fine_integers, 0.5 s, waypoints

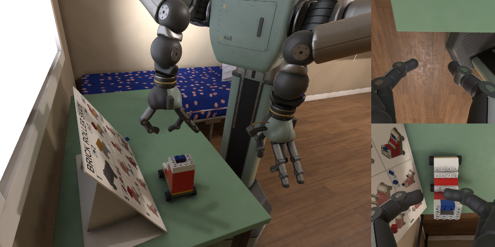R 525 -21 177, 3 -1 -100, -86 51 -3, 25, tips 0 -22 129, 23 96 135, 0 21 131, -23 97 134. L 379 251 131, -1 0 -100, -56 -83 0, 44, tips 0 32 145, 23 -103 129, 0 -30 147, -23 -103 129. Base. Camera 927 355 530, -70 -51 -50, -62 79 5
52452,-2125,17709,-15377,27170,-391,2534,0,-2226,12881,2303,9554,13452,0,2078,13057,-2303,9728,13385,37930,25117,13073,30012,-9206,-80,4407,0,3180,14474,2303,-10255,12900,0,-2997,14661,-2303,-10253,12900,0,0,0

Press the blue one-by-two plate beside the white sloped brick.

49016,-21267,17616,-17162,26358,-76,2439,0,-2152,12848,2303,10218,12960,0,2014,13062,-2303,10242,12894,37933,25127,13057,30025,-9207,-97,4354,0,3195,14505,2303,-10263,12890,0,-3071,14599,-2303,-10198,12960,5,-5,0
